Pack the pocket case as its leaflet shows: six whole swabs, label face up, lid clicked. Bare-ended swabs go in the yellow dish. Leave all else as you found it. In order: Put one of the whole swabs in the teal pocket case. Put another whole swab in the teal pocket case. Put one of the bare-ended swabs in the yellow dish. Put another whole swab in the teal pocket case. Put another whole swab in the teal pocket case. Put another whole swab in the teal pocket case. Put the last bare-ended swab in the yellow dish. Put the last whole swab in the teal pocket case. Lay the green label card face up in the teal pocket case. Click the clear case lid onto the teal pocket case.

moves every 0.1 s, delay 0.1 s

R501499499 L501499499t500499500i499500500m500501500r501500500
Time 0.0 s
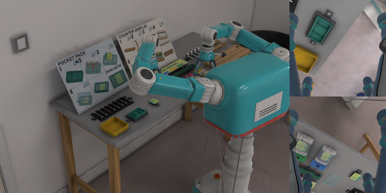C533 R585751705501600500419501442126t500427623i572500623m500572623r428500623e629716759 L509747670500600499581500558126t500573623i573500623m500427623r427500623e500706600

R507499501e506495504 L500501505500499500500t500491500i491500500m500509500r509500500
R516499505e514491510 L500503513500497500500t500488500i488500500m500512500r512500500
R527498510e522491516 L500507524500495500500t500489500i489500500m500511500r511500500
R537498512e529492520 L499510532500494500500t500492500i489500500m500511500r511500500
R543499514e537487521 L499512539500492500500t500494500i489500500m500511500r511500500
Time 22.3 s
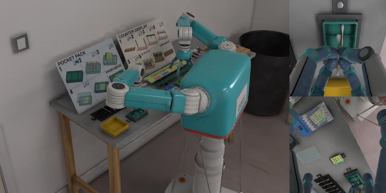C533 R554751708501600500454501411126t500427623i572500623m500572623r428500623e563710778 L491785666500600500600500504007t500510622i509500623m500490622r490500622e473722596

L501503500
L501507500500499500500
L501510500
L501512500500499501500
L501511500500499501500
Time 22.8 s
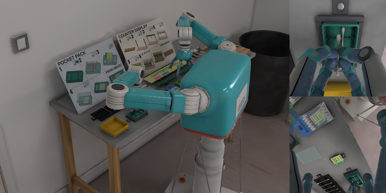C533 R554751708501600500454501411126t500427623i572500623m500572623r428500623e563710778 L491789666500600500600500506007t500510622i509500623m500490622r490500622e473725597

L501508500500499500500
L501504500
Lr501500500
Lt500499500i499500500m500501500
Lt500501500i501500500m500499500r499500500
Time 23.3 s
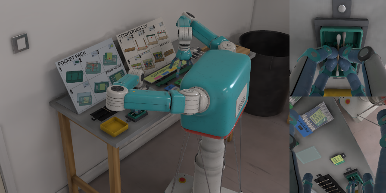C533 R554751708501600500454501411126t500427623i572500623m500572623r428500623e563710778 L491792666500600500600500507007t500510622i509500623m500490622r490500623e473726597

Lt500502500i502500500m500498500r498500500
hold
hold
Li503500500m500499500r499500500
Lt500501500m500499500r499500500
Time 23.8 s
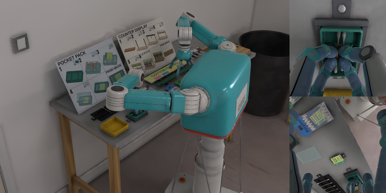C533 R554751708501600500454501411126t500427623i572500623m500572623r428500623e563710778 L491792666500600500600500507011t500512622i511500623m500488622r488500623e473726597

Lm500498500r499500500
Lt500501501m500498501
hold
L501498500
L501492500r499500500
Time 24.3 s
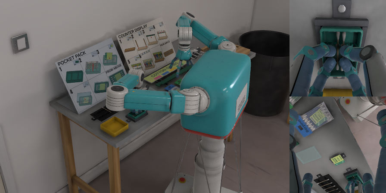C533 R554751708501600500454501411126t500427623i572500623m500572623r428500623e563710778 L491792666500600500600500507014t500514623i513500623m500486623r487500623e473726597

L500485500500499500500
L495481500500494500500
L489481501500487500500t500499499
L480488503500477500500t500497499i498500499m500503499r502500499
L471496506500468500500t500498500i499500501m500502500r502500501
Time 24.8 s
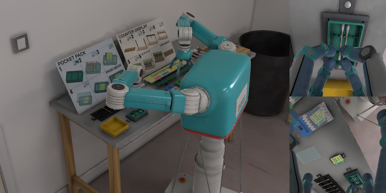C533 R554751708501600500454501411126t500427623i572500623m500572623r428500623e563710778 L488785667500600500598500521014t500513623i513500623m500486623r486500623e473722596

L464501507500461500500t500499500i499500500m500502499r502500500
L460502507500456500500t500499499i499500499m500502499r502500499e500501506
L458502508500453500500t500501500i499500500m500501500r501500500e500500508
L458502508500453500500i500500501m500500501e499501511
L461503507500456500500t500501501r499500501
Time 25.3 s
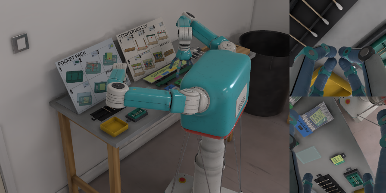C533 R554751708501600500454501411126t500427623i572500623m500572623r428500623e563710778 L469786670500600500561500579009t500511622i511500622m500489622r489500622e473723599

L465502506500460500500
L472501505500468501500
L480500504500477501500
L490500502500488501500
hold
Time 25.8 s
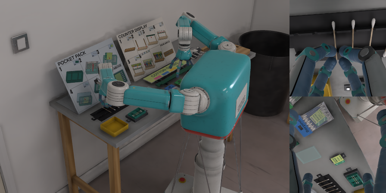C533 R554751708501600500454501411126t500427623i572500623m500572623r428500623e563710778 L452787674500600500499500600011t500512623i512500624m500488623r488500623e473725605

hold
hold
L500502500
L500507500
L501512500
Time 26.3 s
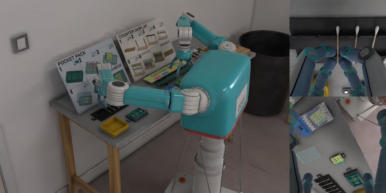C533 R554751708501600500454501411126t500427623i572500623m500572623r428500623e563710778 L451789674500600500496500600011t500512623i512500624m500488623r488500623e473725606

L501513500
L500511500
L500509500t500497500i497500500m500503500r503500500
Lt500498499i496500499m500503499r503500499
Lt500498499i497500499m500503499
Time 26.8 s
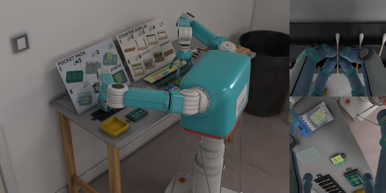C533 R554751708501600500454501411126t500427623i572500623m500572623r428500623e563710778 L451795674500600500496500600008t500511623i510500623m500489624r489500623e473729606

Lt500498499i497500499m500503499r503500499
hold
L501498500i498500499
Lm500502499
L501497500
L501491500
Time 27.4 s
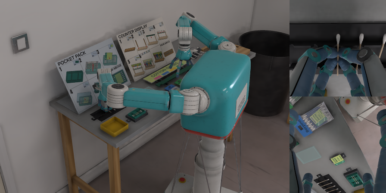C533 R554751708501600500454501411126t500427623i572500623m500572623r428500623e563710778 L451795674500600500496500600006t500510623i509500623m500491623r490500623e473729606

L501484498
L503480492
L507479484
L512484472
L517490461
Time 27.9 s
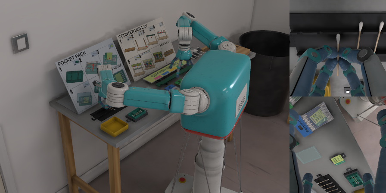C533 R554751708501600500454501411126t500427623i572500623m500572623r428500623e563710778 L453787669500600500496500600006t500510623i509500623m500491623r490500623e473724598

L520495453
L521496451
L519497454
L517497459
L512497472
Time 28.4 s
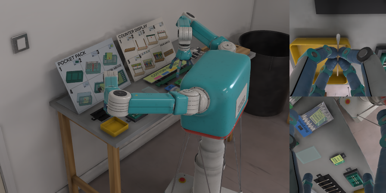C533 R554751708501600500454500411126t500427623i572500623m500572623r428500623e563710778 L463785645499600500496500600006t500510623i509500623m500491623r490500623e479720573

L507498485
L503499494
L501499498
hold
hold
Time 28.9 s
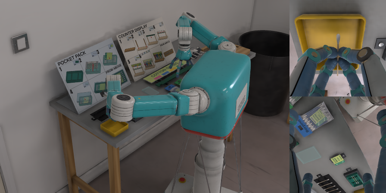C533 R554751708501600500454501411126t500427623i572500623m500572623r428500623e563710778 L465785639500600500496500600006t500510623i509500623m500491623r490500623e480719569

L501504500e500498500
L501510500
L500515500
L500518499
L500516499
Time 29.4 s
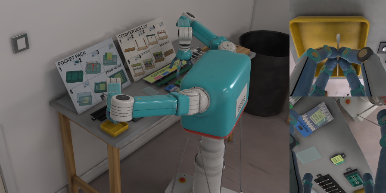C533 R554751708501600500454501411126t500427623i572500623m500572623r428500623e563710778 L465790639500600500496500600006t500510623i509500623m500491623r490500623e480720570

L501512500t500499500
L501506500t500499500i499500500m500501500r501500500
Lt500501500i501500500m500499500r499500500
Lt500502500i502500500m500498500r498500500
Lt500503500i503500500m500497500r497500500
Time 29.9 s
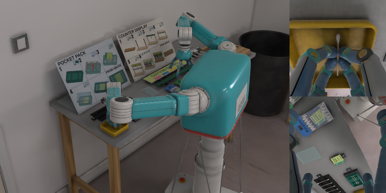C533 R554751708501600500454501411126t500427623i572500623m500572623r428500623e563710778 L465795639500600500496500600007t500511623i510500623m500490623r490500623e479723570

hold
Li503500500m500497500r497500500
hold
Lr499500500
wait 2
L500490500
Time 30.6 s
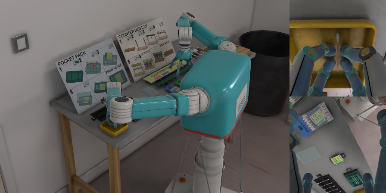C533 R554751708501600500454501411126t500427623i572500623m500572623r428500623e563710778 L465795639500600500496500600014t500513623i513500623m500486623r486500623e479723570

L500480501
L499474507
L497475516t500499500m500501500r501500500
L494485529t500498499i498500499m500503499r503500499
L492495541t500499500i498500500m500502500r502500500
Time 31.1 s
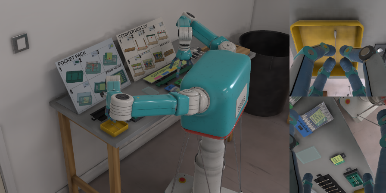C533 R555751708501600500454501411126t500427623i572500623m500572623r428500623e563710778 L464786642500600500496500600013t500513623i513500623m500486623r486500623e479720572

L490501549t500498499i497500499m500503499r503500499
L489503552t500500501i499500500m500500501r500500501
L489504551r499500500e494506551
L490503546t500501500m500499500r499500500e498505547
L493501535e500505537
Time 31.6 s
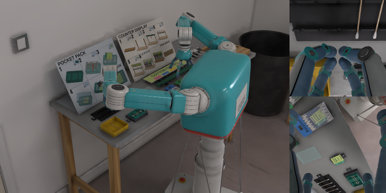C533 R554751708501600500454501411126t500427623i572500623m500572623r428500623e563710778 L458787670500600499496501600011t500512624i511500623m500488624r488500623e473724603

L496501524e501505525
L498500511e501501512
L500499503e500501504
Le500500500
hold
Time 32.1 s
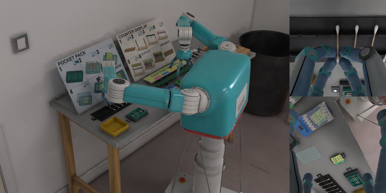C533 R554751708501600500454501411126t500427623i572500623m500572623r428500623e563710778 L456787679500600500496500600011t500512623i511500623m500488623r488500623e473725610

hold
L501499499
hold
L500500500
L500505500
